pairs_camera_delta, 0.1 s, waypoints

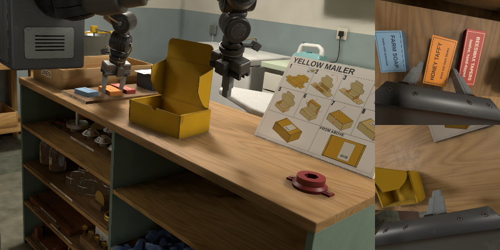R 114 -94 1326, -5 81 59, 69 45 -56, 0. L -308 -147 1873, -23 85 47, 81 -10 58, 69. Base. Camera 454, 8 -95 -29

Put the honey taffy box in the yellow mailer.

R: position x=+0 y=+0 z=+1 rotation rx=+0.2 ry=+0.1 rz=-0.1 | L: position x=+0 y=+0 z=+1 rotation rx=+0.0 ry=+0.4 rz=+0.3 grip=-3 | base forward=+0 left=+0 turn_left=+0.0
